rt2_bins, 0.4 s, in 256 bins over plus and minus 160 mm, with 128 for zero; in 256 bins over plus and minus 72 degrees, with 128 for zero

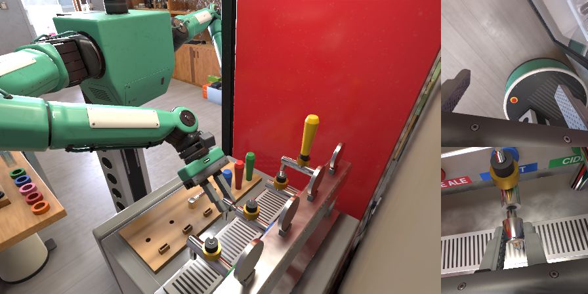R 601 -289 1015, 67 -16 -72, -24 -97 0, 23. L 245 481 832, 1 -1 -100, 48 -88 1, 110. Base. Camera 780 -649 1431, -39 74 -55, 88 47 -1

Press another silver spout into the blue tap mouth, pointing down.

0 133 126 128 128 127 128 255 128 128 128 128 128 128 0 128 128 128
